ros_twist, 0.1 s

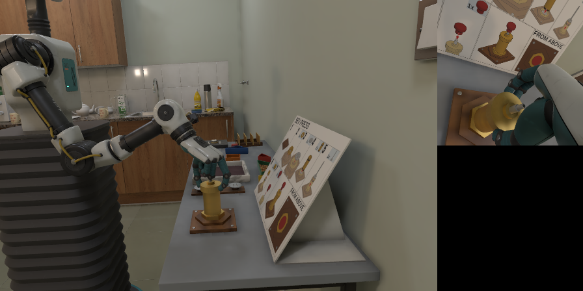R 546 -285 114, 0 2 -100, 91 -41 -1, 51, tips 15 13 124, 24 79 125, 7 79 125, -10 41 57, -21 41 52. Base. Camera 573 -1049 383, 0 98 -21, 100 -1 -5

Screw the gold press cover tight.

twist: {linear: {x: 0.003, y: -0.004, z: -0.001}, angular: {x: -0.02, y: 0.03, z: -2.05}}
gripper: {position: 0.037}
thumb: {thumb_x: 0.000, thumb_y: 0.000, thumb_z: 0.000}
index: {index_x: 0.000, index_y: 0.000, index_z: 0.000}
middle: {middle_x: 0.000, middle_y: 0.000, middle_z: 0.000}
ring: {ring_x: 0.000, ring_y: 0.000, ring_z: 0.000}
little: {little_x: -0.004, little_y: 0.012, little_z: -0.012}
cmd_vel: {linear: {x: 0.000, y: 0.000}, angular: {z: 0.00}}
